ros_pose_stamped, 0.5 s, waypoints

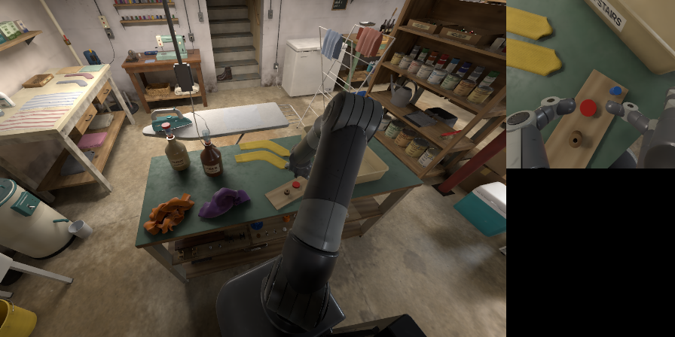R 555 -406 104, 29 -38 -88, -79 -61 0, 47, tips 0 -36 158, 30 125 157, 0 35 160, -30 125 157. Camera 13 124 899, 63 -28 -73, -40 -92 0
pose: {position: {x: 0.5553, y: -0.4062, z: 0.1044}, orientation: {x: 0.869, y: -0.429, z: 0.220, w: 0.109}}
gripper: {position: 0.0472}
thumb: {thumb_x: 0.0000, thumb_y: -0.0360, thumb_z: 0.1580}
index: {index_x: 0.0303, index_y: 0.1246, index_z: 0.1570}
middle: {middle_x: 0.0000, middle_y: 0.0345, middle_z: 0.1598}
ring: {ring_x: -0.0303, ring_y: 0.1246, ring_z: 0.1569}

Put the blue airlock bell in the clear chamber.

pose: {position: {x: 0.5195, y: -0.4668, z: 0.0785}, orientation: {x: 0.837, y: -0.487, z: 0.215, w: 0.125}}
gripper: {position: 0.0480}
thumb: {thumb_x: 0.0000, thumb_y: -0.0363, thumb_z: 0.1581}
index: {index_x: 0.0303, index_y: 0.1258, index_z: 0.1566}
middle: {middle_x: 0.0000, middle_y: 0.0350, middle_z: 0.1597}
ring: {ring_x: -0.0303, ring_y: 0.1244, ring_z: 0.1577}
